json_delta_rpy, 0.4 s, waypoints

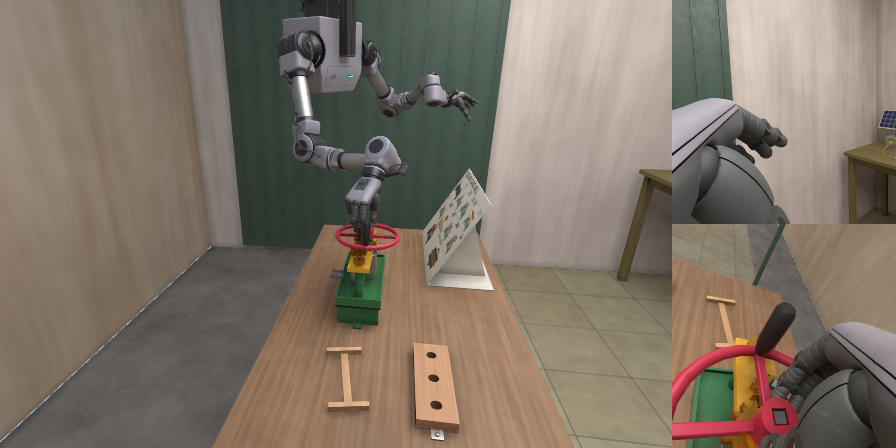R 484 -491 1020, 10 -5 -99, -8 -100 4, 24, tips 14 27 124, 22 67 125, 5 65 125, -12 43 55, -28 40 51. L 448 496 1250, 60 47 -65, 13 -86 -50, 96, tips 15 12 123, 26 -105 124, 5 -106 125, -16 -106 122, -40 -102 103. Base. Camera 985 -1386 1429, -52 77 -36, 83 56 0

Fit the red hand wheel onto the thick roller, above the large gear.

{"right": {"position": {"x": -0.8, "y": 0.3, "z": -15.9}, "rotation": {"roll": 0.0, "pitch": 0.1, "yaw": 0.1}, "grip": 0.10, "thumb": {"thumb_x": 6.1, "thumb_y": 39.2, "thumb_z": -17.9}, "index": {"index_x": -1.9, "index_y": -20.5, "index_z": -7.1}, "middle": {"middle_x": 0.0, "middle_y": -19.0, "middle_z": -8.9}, "ring": {"ring_x": 0.1, "ring_y": -0.1, "ring_z": 0.1}, "little": {"little_x": 0.4, "little_y": -0.8, "little_z": 0.7}}, "left": {"position": {"x": 0.0, "y": 0.0, "z": 0.3}, "rotation": {"roll": -0.1, "pitch": 0.0, "yaw": 0.3}}, "base": {"forward": 0.0, "left": -0.1, "turn_left": 0.0}}
